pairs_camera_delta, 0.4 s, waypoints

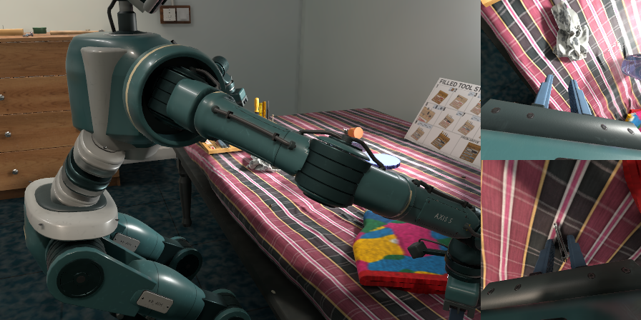R 387 308 789, 0 94 34, 49 -30 82, 24. L -10 -121 1476, 30 82 48, 90 -7 -44, 28. Base. Camera 575, 0 -94 -34

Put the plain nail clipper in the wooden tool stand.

R: position x=+0 y=+3 z=+1 | base forward=+0 left=+0 turn_left=+0.0
